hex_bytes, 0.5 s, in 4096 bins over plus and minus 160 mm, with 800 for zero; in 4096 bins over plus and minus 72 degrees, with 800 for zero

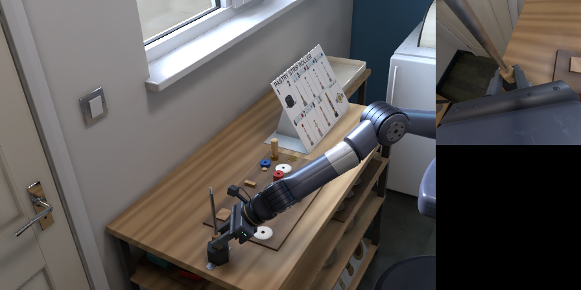R -84 910 973, -77 63 5, 7 0 100, 28. Base. Camera 984, -5 53 85, 100 9 0

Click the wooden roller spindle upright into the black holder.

7F880680B7FB7F77FE988800800800
